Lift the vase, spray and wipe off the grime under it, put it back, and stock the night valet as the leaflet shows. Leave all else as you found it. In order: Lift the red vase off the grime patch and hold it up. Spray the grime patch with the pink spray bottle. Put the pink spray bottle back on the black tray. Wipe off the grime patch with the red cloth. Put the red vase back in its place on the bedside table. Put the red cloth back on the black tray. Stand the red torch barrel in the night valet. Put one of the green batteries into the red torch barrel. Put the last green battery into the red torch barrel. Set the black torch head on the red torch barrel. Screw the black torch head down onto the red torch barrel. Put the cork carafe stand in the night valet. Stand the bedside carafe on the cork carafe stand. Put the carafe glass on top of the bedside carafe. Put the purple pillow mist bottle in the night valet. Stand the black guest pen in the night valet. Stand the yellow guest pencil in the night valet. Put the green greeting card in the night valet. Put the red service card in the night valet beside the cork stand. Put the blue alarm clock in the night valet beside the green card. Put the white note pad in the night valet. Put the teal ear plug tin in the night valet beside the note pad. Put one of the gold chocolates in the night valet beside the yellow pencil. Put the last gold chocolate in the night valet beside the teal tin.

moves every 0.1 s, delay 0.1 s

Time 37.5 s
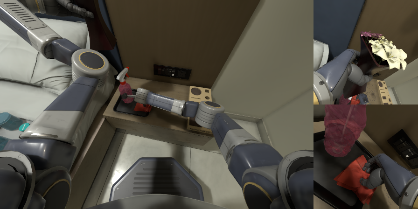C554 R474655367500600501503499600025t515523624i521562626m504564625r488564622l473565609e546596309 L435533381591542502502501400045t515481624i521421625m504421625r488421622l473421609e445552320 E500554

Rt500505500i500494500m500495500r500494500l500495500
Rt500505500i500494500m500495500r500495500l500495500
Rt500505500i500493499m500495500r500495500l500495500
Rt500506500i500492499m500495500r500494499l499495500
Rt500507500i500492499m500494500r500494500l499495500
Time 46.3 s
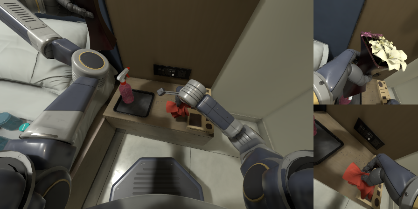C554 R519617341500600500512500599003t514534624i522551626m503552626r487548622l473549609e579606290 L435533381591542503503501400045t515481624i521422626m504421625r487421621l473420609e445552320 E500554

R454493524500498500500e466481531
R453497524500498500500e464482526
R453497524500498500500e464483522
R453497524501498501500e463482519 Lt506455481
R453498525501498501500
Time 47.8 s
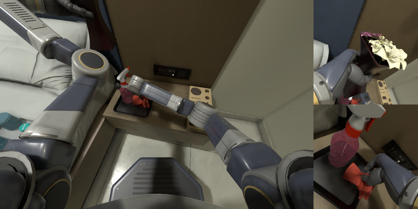C554 R470641367500600499504501600003t514534624i522551626m503552626r487548622l473549609e540597307 L435533381591542502502501400045t516481624i521421626m504421625r487421621l473421609e445552320 E500554

R502523498e500505496
R501508499t507545476i496473486m502485492
Rt505530487i498487494m501495496r499507501l499506501
Rt502504498i499507499m501511499r500514501l498518501
Rt501488500i500518499m501515499r500524501l499521500
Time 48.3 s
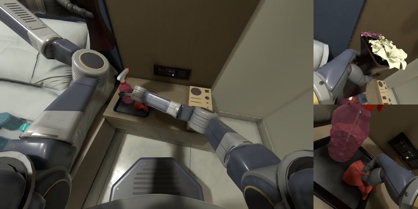C554 R471653367500600499504501600003t514534624i521552626m503552626r487549622l472550610e541601305 L435534381591542503502501400045t516481624i521421626m504421625r487421621l473421609e445552320 E500554

Rt501486500i500519499m501515499r501517499l501517499
Rt501484500i500518498m500515499r501510499
Rt500493500i500512499m500511499l501505499
Rt500499500i500503500m500503500r500501500
Ri500501502m500501501
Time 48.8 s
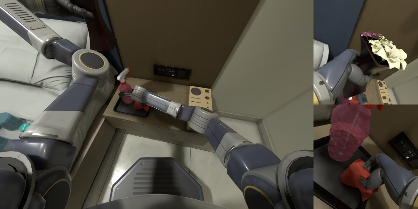C554 R471653367500600499504501600039t515520624i521575624m504574624r488571622l472572609e541601305 L435534381591542502502501400045t516481624i521421626m504421625r487421621l473421609e445552320 E500554

Rt501513498i500496500m500498500l500499500
Rt502524494i500490499m500495499l500499500
Rt503531490i500485497m500492498r500499500
Rt502521493i500489498r500498500l500498500
Rt500507499i500495499m500496500r500496500l500496500
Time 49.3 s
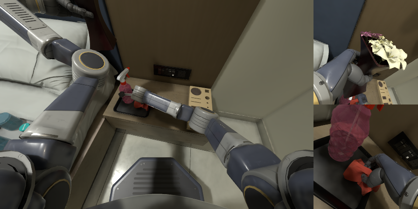C554 R471653367500600499504501600013t516541620i521568624m504570624r488572622l473573609e541601305 L435534381591542502502501400045t516481624i521421626m504421625r487421621l473421609e445552320 E500554

Rt500499502i500497500r500495500l500495500
R501500500t499496502i500498500m500498500 Lt503455481i499528493r501506499l501503500
Rt499495502i500499500m500499500r500497500l500497500
Rt499495502r500497500l500498500
Rt499496502i500501501r500498500l500498500
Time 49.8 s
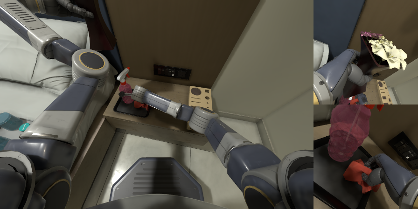C554 R471653367500600499504501600013t516539622i521568625m504567624r488566622l473568609e541601305 L435534381591542502502501400045t515481624i520421626m504421625r488421621l473421609e445552320 E500554

Rt500496501i500501500
Rt500497501m500500501
Rr500499500l500499500
R500499499
R500494499t500499500
R500474499t500495501i500503501m500503500r500504500l500504501
R501455500t500487501i500508501m500509500r500511500l500511501 L504501498
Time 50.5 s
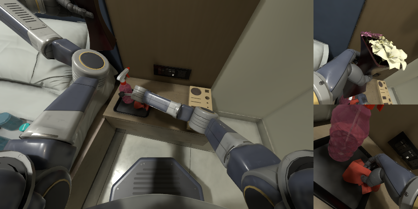C554 R471652367500600499504501600020t515533624i521569625m504567625r488563622l473565609e541601305 L435534381591542502502501400045t515481624i520421626m504421625r488421621l473421609e445552320 E500554

R503447499t500483500i500510500m500511500r500514500l500515500 L518514497
R507449495t500486500m500509500r500512500l500512499e506484511 L533527497
R519457489i500504500r500507500e517489508 L539533497
R531465483 L538533497
R539476479 L537533497
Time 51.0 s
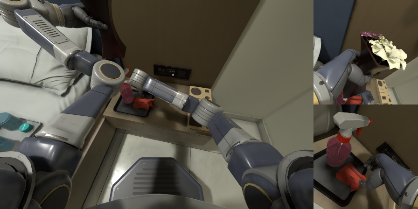C554 R475627365500600499504501600048t515515625i521579625m504579625r488579622l473581609e545594310 L447544380591542503503501400045t515481624i520421626m504421625r488421621l473421609e457562318 E500554

R544485476 L537533496t504455481l499503500
R546489475 L537533496
R545490475e536511484 L537532497
R545490475e535509482 L536532497e527523478
R545489475e533509479 L536533497e525521476
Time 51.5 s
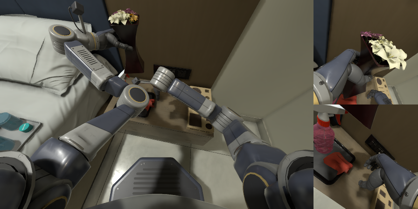C554 R498617353499600500504500600050t515515625i521580626m504579625r488580622l473582609e564600303 L467564379591542503503501400045t515481624i520421626m504421625r488421621l472421609e475578309 E500554

R545489475 L537533497e522522474
R545490474 L536533497e520522473
R545489475 L536532497e517520473
R545489475 L536532497e515518473
R545488475 L536532497l500504501e513517473
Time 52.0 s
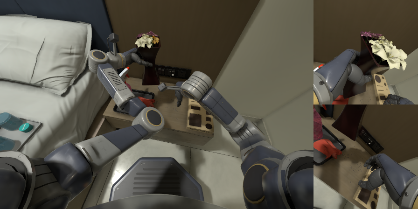C554 R523611339499600500504500600050t515515625i521580626m504579625r488580622l473582609e582605290 L488584377591542503503501400045t515481624i520421626m504421625r488421621l472421609e487590294 E500554

R543484476e528496474 L536533497e511516474
R537474480499499499500e537477485 L536533497e509514475
R530465484e541459495 L535533497l500502500e507512477
R518456489500498500500e537445505 L535533497e506510479
R508450494e530436512 L535532497e504509481
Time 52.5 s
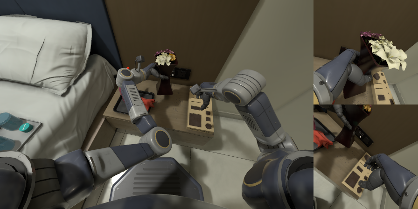C554 R545599328500600499503501600050t515515625i521579626m504579625r488580622l473582609e600597278 L508603376591542502502501400045t515481624i520421626m504421625r488421621l472421610e492598280 E500554

R502447498500498500500e523431511 L534533497e502508484
R499452499500498500500e516437505 L531534497e500507487
R498471499e508463501 L518534498e497508493
L506531499e494508498
L499522500
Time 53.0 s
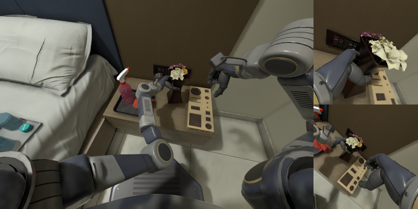C554 R547575326500600500500500600050t515515625i521579626m504579625r488580622l473582609e611565282 L525623375591542502502501400045t515481624i520421626m504421625r488421621l472421609e493603272 E500554

L499513499t502467489i500520496m500509498r500504500l500502500
Lt500490498i500506499m500503499r500501500l500501500
Lt500501500i500499500m500499500r500499500l500499500
L499499500t500502500i500497500m500498500r500498500l500498500
Lt500502500i500496500m500496500r500496500l500496500
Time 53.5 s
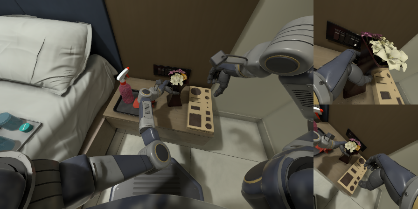C554 R547575326500600500500500600050t515515625i521579626m504579625r488580622l473582609e611565282 L525631375591542503503501400048t515483624i520421625m503420625r488421621l473420609e491605272 E500554

Lt501503500i500496500m500495500r500495500l500496500
Lt501514499i500489500m500488500r500488500l500490499
Lt501514500i501490500r500489500l500491499
Lt500509500i501495500m501494500r500494500l500494499
Lm501500500r499500500l500498500
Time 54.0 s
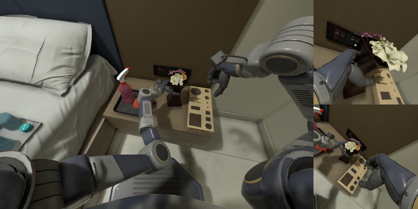C554 R547575327500600500500500600050t515515625i521579626m504579625r488580622l473582609e611565282 L525631376591542503503501400071t515495624i520410626m503409625r488409621l472409609e491605272 E500554

Lr500502500
Lt500499500
hold
hold
hold
hold
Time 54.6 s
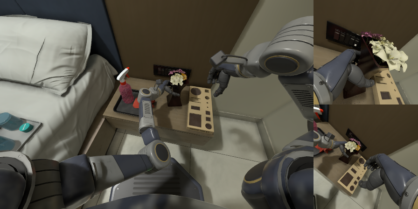C554 R547575327500600500500500600050t515515625i521579626m504579625r488580622l473582609e611565282 L525631376591542503502501400073t515497624i521409626m504409625r488409621l473409609e491605272 E500554

hold
L499499500
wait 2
L496497499
L480490499
L463481499
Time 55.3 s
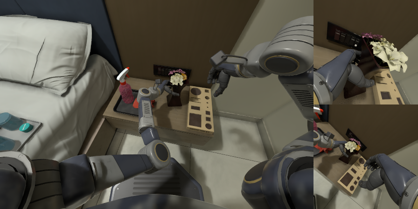C554 R547575327500600500500500600050t515515625i521579626m504579625r488580622l473582609e611565282 L524630375591542502502501400073t515497624i521409626m504409625r488409621l473409609e491605272 E500554

L462470499e498497509
L472462498e502492511
L486455499e506488511
L495450499e508484511
R499499500 L499449499e509481511
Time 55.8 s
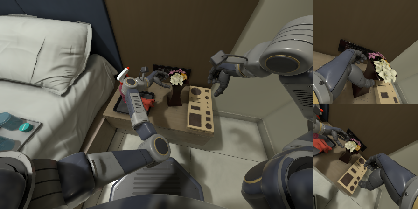C554 R547575327500600500500500600050t515515625i521579626m504579625r488580622l473582609e611565282 L509610375590543503503501400073t515497624i521409626m504409625r488409621l473409609e491603276 E500554

L501448499
L500449500
L498449499
L494453496500500501500
L489459492500500504500e504479513
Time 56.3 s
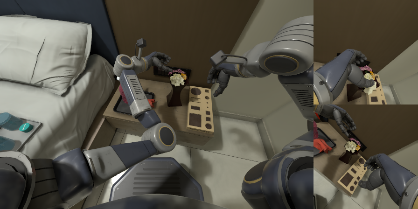C554 R547575327500600500500500600050t515515625i521579626m504579625r488580622l473582609e611565282 L509582375590543503503501400073t515497624i521409626m504409625r488409621l473409609e495592283 E500554

L479474485500500510500
L470488477500501515500
L466496474500501517500
L464499473500501517500
L464500473499501517500
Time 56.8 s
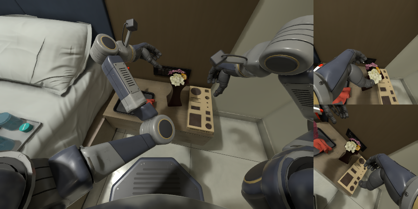C554 R547575327500600500500500600050t515515625i521579626m504579625r488580622l473582609e611565282 L494573364578563503503501400073t515497624i521410626m504409625r488409621l473409609e494587288 E500554

L464500474499501517500
L467500476500501517500e489500511
L470500478500501516500e510478503
L470500477500501515500e526458496
L468501473499502516500e525457494
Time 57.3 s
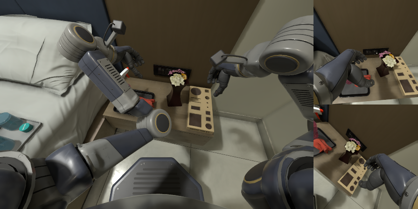C554 R547575327500600499500501600050t515515625i521579626m504579625r488580622l473582609e611565282 L475574351555584502502501400073t515497624i521410626m504409625r488409621l473409609e491585293 E500554

L465501472499501518500e515466496
L464501473499501519500e509476498
L465501474499501519500e505480499
L465500474500501519500e506481497
L464501473500501519500e505480496
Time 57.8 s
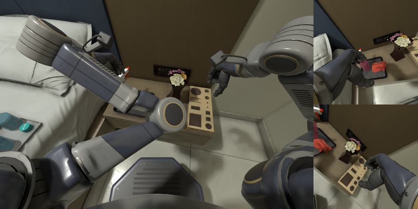C554 R547575327500600500500500600050t515515625i521579626m504579625r488580622l473582609e611565282 L455575336525597501501501400073t515497624i521410626m504409625r488409621l473409609e499568291 E500554

L464501473499501519500e506478494
L472501479499501515500e506481493
L484501488500501509500e504488494
L493501496e503494496
L498500499
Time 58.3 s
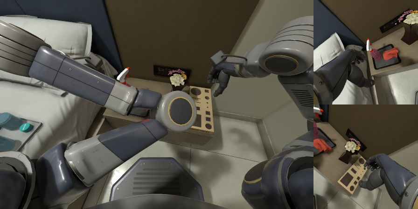C554 R547575327500600500500500600050t515515625i521579626m504579625r488580622l473582609e611565282 L440575326501600501500501400073t515497624i521410626m504409625r488409621l473409609e503558288 E500554

hold
hold
R499498499 L499498499
R499492499e500493500 L499493499e500493500
R499484499e500485500 L499485500e500485500
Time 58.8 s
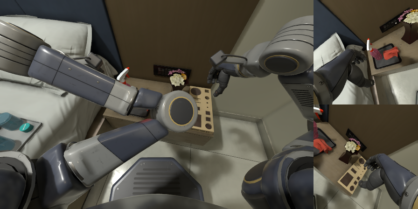C554 R547575327500600499500501600050t515515625i521579626m504579625r488580622l473582609e611565282 L440575326500600500500500400073t515497624i521410626m504409625r488409621l473409609e503557288 E500554

R499478499e500480500 L499478500500500500500e500480500
R500474499e500476501 L499474499e499477501
R500475499e499478502 L499475499e500477502
R499479499e500481501 L499479499e500481500
R499481500e500482500 L500482499e500483500
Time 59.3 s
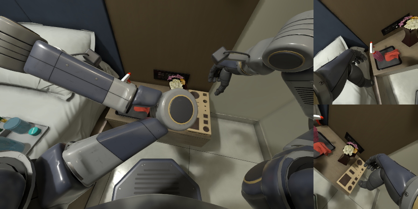C554 R547573327500600500500500600050t515515625i521579626m504579625r488580622l473582609e611565283 L440573326500600500500500400073t515497624i521410626m504409625r488409621l473409609e503557288 E500554

R499481500e500481499 L500481499e500482500
R499479499e500479500 L499479499e500479500
R499480499e500482500 L499482499e500481500
R499483499e500484499 L499484500e501483499
R499488499e501487497 L499488500e501486498
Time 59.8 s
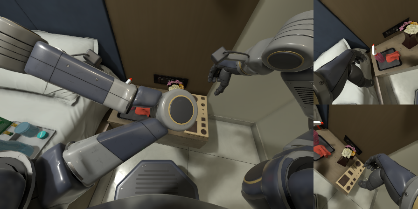C554 R547574327500600500500500600050t515515625i521579626m504579625r488580622l473582609e611565283 L440574326500600500500500400073t515497624i521410626m504409625r488409621l473409609e503557288 E500554

R500494499 L499494499
hold
hold
hold
hold
hold
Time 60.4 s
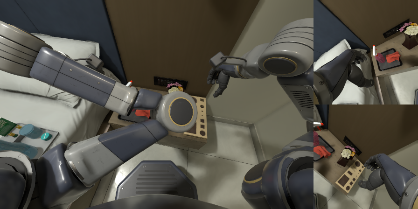C554 R547576327500600500500500600050t515515625i521579626m504579625r488580622l473582609e611566282 L440576326500600500500500400073t515497624i521410626m504409625r488409621l473409609e503558288 E500554

L498497501501499500500
L495492505504497500500e496505506
L492486509507495500500e494509510
L490481513509493500500e491509512
L488475515512492500500e486511516
L487471516514492500500e482513519
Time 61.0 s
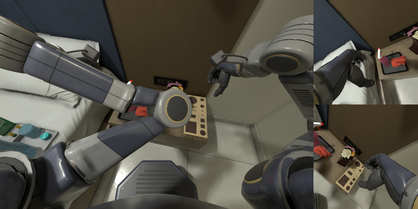C554 R547575327500600499500501600050t515515625i521579626m504579625r488580622l473582609e611565282 L437570331500600510507510401073t515497624i521410626m504409625r488409621l473409609e500559292 E500554

L487466517516492500500e479515521
L488462518518492500500e474517522
L490460517518493501500e469520523
L494460517517495501500e465521523
L500463516516497501500e461522521
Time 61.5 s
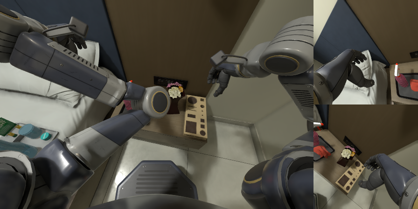C554 R547575327500600500500500600050t515515625i521579626m504579625r488580622l473582609e611565282 L431550342495592539521539410073t515497624i521410626m504409625r488409621l473409609e487568304 E500554

L506468516514500502500e456524519
L512476516511502502500e453525515
L516486516508504501500e450525511
L517497515504506500500e448524507
L514506512500507498500e445519504
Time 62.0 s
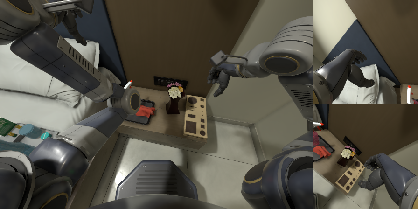C554 R547575327500600500500500600050t515515625i521579626m504579625r488580622l473582609e611565282 L436534352492580559520559422073t515497624i521410626m504409625r488409621l473409609e462580313 E500554

L506508508499507497500e444514501
L499507502499507497500e445509498
R499499499 L498503497500507498500e446503496
L501497493501507500500e445496494
L507493490502508502500e444489491
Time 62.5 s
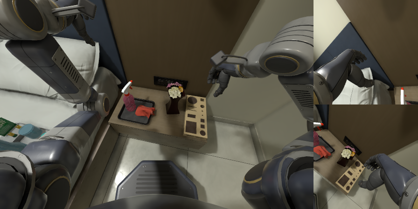C554 R547575327500600500500500600050t515515625i521579626m504579625r488580622l473582609e611565282 L440538356501581558511558419073t515497624i521410626m504409625r488409621l473409609e432586313 E500554

L513495487502509505500e446485488
L515503486500509506500e448483484
L513514485495507506500e451483481
L510523485491506505500e454481477
L506530485488505504500e457481473
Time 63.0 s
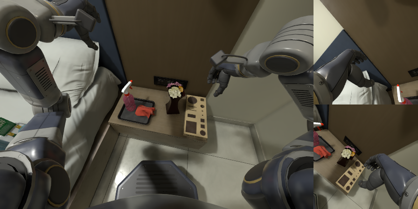C554 R547575327500600500500500600050t515515625i521579626m504579625r488580622l473582609e611565282 L446540349502582557495557418073t515497624i521410626m504409625r488409621l473409609e403578306 E500554

L501536484486503503500e462484471
L497538482484501502500e467485471
L494539481483499501500e472484471
L493537480483497500500e476485473
L491533480484496499500e481487475
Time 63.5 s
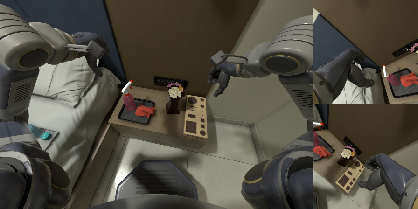C554 R547575327500600500500500600050t515515625i521579626m504579625r488580622l473582609e611565282 L446560339499595531489531406073t515497624i521410626m504409625r488409621l473409609e382568290 E500554

L491529481486496499500e485488477
L492525482487496499500e488491481
L493520484489496499500e490493484
L494514488492496499500e493494488
L496509491495497499500e496497492
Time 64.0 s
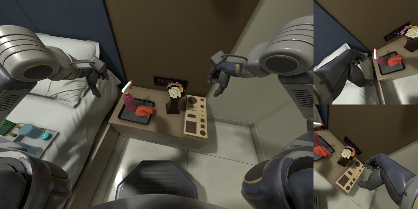C554 R547575327500600500500500600050t515515625i521579626m504579625r488580622l473582609e611565282 L441577329499600505497505400073t515497624i521410626m504409625r488409621l473409609e374563278 E500554

L498504495497499500500e497499496
L499501498e499499499
Le500498500
hold
hold
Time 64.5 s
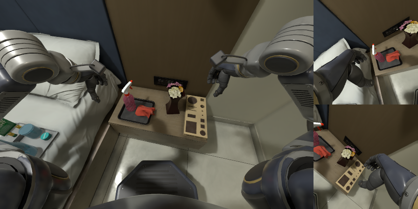C554 R547575327500600500500500600050t515515625i521579626m504579625r488580622l473582609e611565282 L440579326500600500500500400073t515497624i521410626m504409625r488409621l473409609e373561276 E500554

B500500501
B500501505
B501502513
B502503522
B502504529
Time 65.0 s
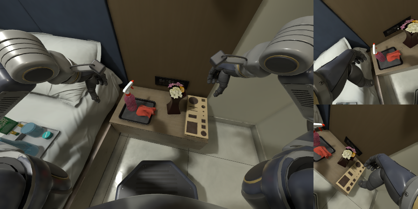C554 R547575327500600500500500600050t515515625i521579626m504579625r488580622l473582609e611565282 L440579326500600500500500400073t515497624i521410626m504409625r488409621l473409609e372561276 E500554

B502505536
B503507544
B503508551
B503508557
B504509562
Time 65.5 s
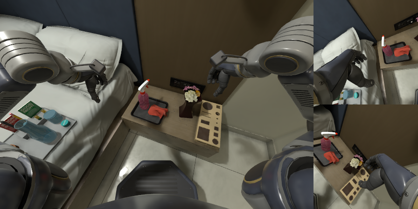C554 R547575327500600500500500600050t515515625i521579626m504579625r488580622l473582609e611565282 L440579326500600500500500400073t515497624i521410626m504409625r488409621l473409609e373561276 E500554

B504510567
B504511571
B504511575
B505511578
B505511579
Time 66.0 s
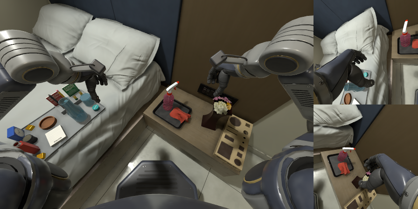C554 R547575327500600499500501600050t515515625i521579626m504579625r488580622l473582609e611565282 L440579326500600500500500400073t515497624i521410626m504409625r488409621l473409609e373561276 E500554

B505512580
B504512581
B504512580
B505512578
B505511576
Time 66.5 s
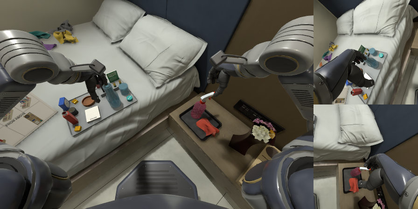C554 R547575327500600499500501600050t515515625i521579626m504579625r488580622l473582609e611565282 L440579326500600500500500400073t515497624i521410626m504409625r488409621l473409609e373561276 E500554

B504511574
B504510570
B504509565
B504509559
B503508553
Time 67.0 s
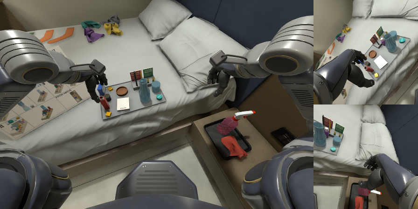C554 R547575327500600499500501600050t515515625i521579626m504579625r488580622l473582609e611565282 L440579326500600500500500400073t515497624i521410626m504409625r488409621l473409609e373561276 E500554

B503507547
B502506541
B502505534
B502504526
B502502517
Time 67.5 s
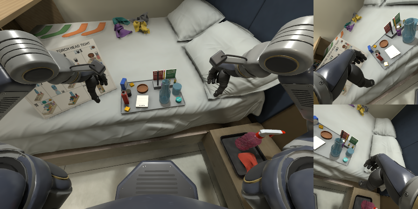C554 R547575327500600499500501600050t515515625i521579626m504579625r488580622l473582609e611565282 L440579326500600500500500400073t515497624i521410626m504409625r488409621l473409609e373561276 E500554

B501501509
hold
hold
hold
hold
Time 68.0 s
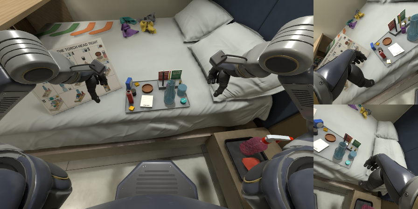C554 R547575327500600500500500600050t515515625i521579626m504579625r488580622l473582609e611565282 L440579326500600500500500400073t515497624i521410626m504409625r488409621l473409609e373561276 E500554

hold
Lt500501500i500498500r500501500
Lt500505500i501493500m500496500r500515498l500504501
Lt500511500i502488500m501490501r501540482l503530499
Lt500513499i502488499m502486500r502548458l507550480
Lt500510499i502492499m502489500r502533451l506545455
Lr502512466l502521452
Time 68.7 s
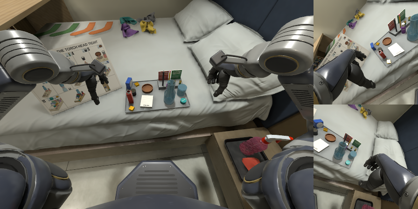C554 R547575327500600500500500600050t515515625i521579626m504579625r488580622l473582609e611565282 L440579326500600500500500400094t515507624i523398625m505400626r489448603l476441608e373561276 E500554

Ll500501473
Lm500499500l500497490
Lr500500496
Rt500497500i500503500m500501500 Ll500500498
Rt500490501i501511501m500507501r500489496l501495500 Lr500500498
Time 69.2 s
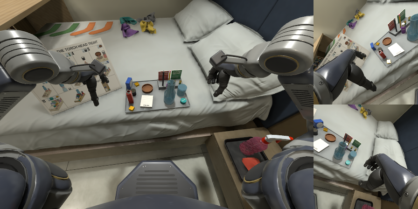C554 R547575327500600500500500600050t515515625i521579626m504579625r488580622l473582609e611565282 L440579326500600500500500400096t515512623i524396625m506394626r490460569l479461561e373561276 E500554

Rt500481500i502520500m501517501r501469480l503476494 Lr500500499
Rt500478499i502521499m502523500r502463459l506458474
Rt500483498i501513499m502520499r502474451l505465459
Ri501507498l503482461
Rl500497476
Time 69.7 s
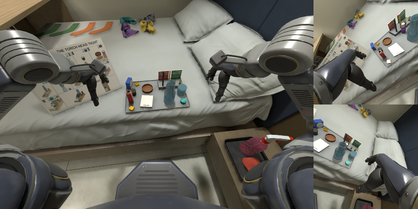C554 R547575327500600500500500600096t515491624i523603625m506602626r489541583l478541585e611565282 L440579326500600500500500400096t515512623i524396625m506394626r490460566l479461560e373561276 E500554

Rr500500495l501500492
Rt500499500
Rl501500498
hold
Rt500507502i500489502m500493500l500501498 L503504504501499500500t500489502i500506501m500506500
